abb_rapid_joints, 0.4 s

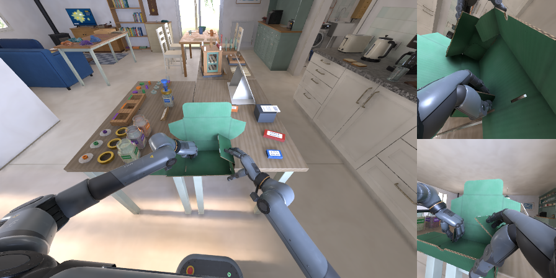R joints -16 28 -26 127 38 -19 13, 483 -61 908, 35 71 -61, 81 9 57, 96, tips 17 -13 122, 29 109 122, 6 108 124, -18 107 121. L joints 24 51 -45 111 46 -46 -21, 572 134 840, 34 11 -93, -37 93 -3, 0, tips 18 -41 121, 24 -56 123, 6 -54 123, -13 -53 121. Torso joints 664. Base. Head 4 45. Camera 128 4 1421, 70 5 -71, 7 -100 0
T_ROB_R: MoveAbsJ [-15.8,27.5,-25.6,127.1,38.5,-19.4,12.8], vmax, fine, tool0;
T_ROB_R: g_MoveTo 96.0;
T_ROB_R: Set_thumb [16.7,-13.1,121.8];
T_ROB_R: Set_index [29.4,109.4,121.8];
T_ROB_R: Set_middle [5.6,107.9,124.4];
T_ROB_R: Set_ring [-18.0,106.7,121.4];
T_ROB_L: MoveAbsJ [24.5,51.5,-45.0,110.9,46.0,-45.7,-21.2], vmax, fine, tool0;
T_ROB_L: g_MoveTo 0.0;
T_ROB_L: Set_thumb [17.7,-41.4,120.7];
T_ROB_L: Set_index [24.3,-55.6,122.5];
T_ROB_L: Set_middle [5.6,-54.5,123.0];
T_ROB_L: Set_ring [-13.1,-52.7,120.8];
Set_torso [664.3];
Set_base [0.0,0.0,0.0];
Set_head [3.9,45.4];

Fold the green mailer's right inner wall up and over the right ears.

T_ROB_R: MoveAbsJ [-8.3,19.3,-25.3,126.1,23.9,-39.7,18.5], vmax, fine, tool0;
T_ROB_R: Set_thumb [16.9,-12.6,122.0];
T_ROB_R: Set_index [29.3,106.2,123.5];
T_ROB_R: Set_middle [5.6,105.8,125.2];
T_ROB_R: Set_ring [-17.7,106.9,121.3];
T_ROB_L: MoveAbsJ [24.5,51.0,-45.9,109.4,46.2,-45.5,-21.9], vmax, fine, tool0;
T_ROB_L: Set_thumb [20.6,-60.3,111.9];
T_ROB_L: Set_index [23.4,-44.9,118.4];
T_ROB_L: Set_middle [5.6,-50.1,120.9];
T_ROB_L: Set_ring [-13.3,-50.7,120.0];
Set_torso [663.5];
Set_head [3.9,45.5];
